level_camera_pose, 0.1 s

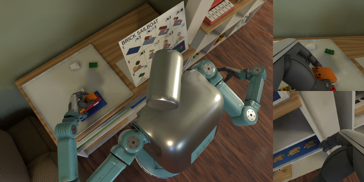R 555 1085 504, -75 55 -36, -15 40 91, 96, tips 15 -12 123, 21 106 124, 4 106 125. L -177 933 317, 59 65 48, 63 0 -78, 19, tips 16 -22 124, 15 -67 126, 7 -45 63. Base. Camera 1823, 5 93 36, 100 -6 0
R639771376425555464485540591096t500500500i500500500m500500500 L456733329559565548563500422019t500500500i500500500m500500500 B500500500

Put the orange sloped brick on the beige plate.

L456731329559565548563500422022t500501500i500497500
